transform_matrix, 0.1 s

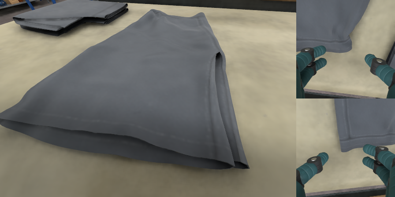R 624 -80 130, 6 10 -99, 0 100 10, 57, tips 0 -37 146, 12 36 147, -12 36 146. L 620 99 121, 5 -8 -100, 1 100 -8, 64, tips 0 41 146, 12 -40 147, -12 -40 147. Base. Head 12 52. Camera 173 16 130, 60 13 -79, 21 -98 0
right matrix: -0.998 -0.001 0.057 0.624 0.005 0.995 0.099 -0.080 -0.057 0.099 -0.993 0.130; gripper: 0.057; thumb: 0.000 -0.037 0.146; index: 0.012 0.036 0.147; middle: -0.012 0.036 0.146
left matrix: -0.998 0.010 0.054 0.620 0.005 0.997 -0.079 0.099 -0.055 -0.078 -0.995 0.121; gripper: 0.064; thumb: 0.000 0.041 0.146; index: 0.012 -0.040 0.147; middle: -0.012 -0.040 0.147
base: 0.000 0.000 0.000
head: 0.209 0.907

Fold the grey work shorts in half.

right matrix: -0.998 -0.001 0.063 0.624 0.005 0.995 0.098 -0.081 -0.063 0.099 -0.993 0.112; index: 0.012 0.037 0.147; middle: -0.012 0.036 0.147
left matrix: -0.998 0.010 0.060 0.620 0.005 0.997 -0.081 0.100 -0.060 -0.080 -0.995 0.104
